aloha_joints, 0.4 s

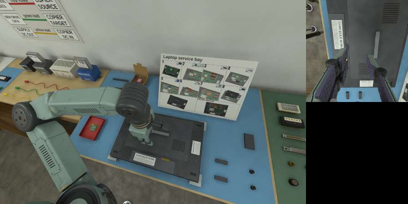R joints -56 115 53 127 48 100 7, 495 -99 1051, 0 0 -100, 100 0 0, 36. Torso joints 617. Base. Camera 342 -226 1562, 50 25 -83, 28 -95 -12
[-0.976, 2.012, 0.931, 2.209, 0.831, 1.749, 0.120, 0.30, 0.617, 0.000, 0.000, 0.000]

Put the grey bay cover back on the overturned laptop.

done
